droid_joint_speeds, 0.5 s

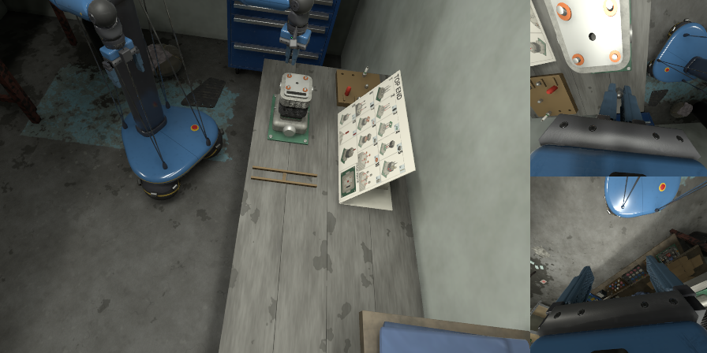R joints 3 -40 143 0 -98 -3, 216 -222 193, 10 0 -99, 0 100 0, 94. L joints -2 31 76 0 -107 107, 612 197 222, 0 0 -100, -96 -27 0, 13. Torso joints 835. Base. Camera 1077 -697 1046, -25 45 -86, 80 60 8

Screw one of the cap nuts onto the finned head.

[-0.01, 0.00, 0.00, 0.00, 0.00, 0.01, 0.00, -0.14, 0.15, -0.22, 0.00, 0.06, 0.14, 1.00, 0.000, 0.001, 0.000, 0.000]
